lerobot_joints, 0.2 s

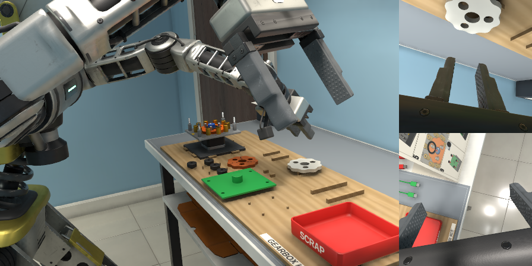R joints 126 70 -96 88 -110 102 -123, 470 -514 288, 37 -41 -83, -74 -67 0, 110. L joints 102 -15 -117 46 74 -82 -81, 625 -11 105, 57 41 -71, -58 82 1, 28. Torso joints 303. Base. Camera 328 -906 378, 6 96 -27, 99 -8 -8
{"right_j1.pos": 125.7, "right_j2.pos": 70.2, "right_j3.pos": -96.1, "right_j4.pos": 87.8, "right_j5.pos": -109.9, "right_j6.pos": 101.7, "right_j7.pos": -123.3, "right_grip.pos": 100, "left_j1.pos": 101.7, "left_j2.pos": -15.3, "left_j3.pos": -116.8, "left_j4.pos": 45.6, "left_j5.pos": 74.2, "left_j6.pos": -81.5, "left_j7.pos": -81.5, "left_grip.pos": 26, "t1.pos": 302.6, "forward.pos": 0.0, "left.pos": 0.0, "turn_left.pos": 0.0}

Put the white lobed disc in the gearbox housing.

{"right_j1.pos": 125.7, "right_j2.pos": 70.2, "right_j3.pos": -96.1, "right_j4.pos": 87.8, "right_j5.pos": -109.9, "right_j6.pos": 101.7, "right_j7.pos": -123.3, "right_grip.pos": 100, "left_j1.pos": 100.0, "left_j2.pos": -15.1, "left_j3.pos": -117.6, "left_j4.pos": 46.2, "left_j5.pos": 72.7, "left_j6.pos": -80.0, "left_j7.pos": -80.3, "left_grip.pos": 26, "t1.pos": 302.8, "forward.pos": 0.0, "left.pos": 0.0, "turn_left.pos": 0.0}
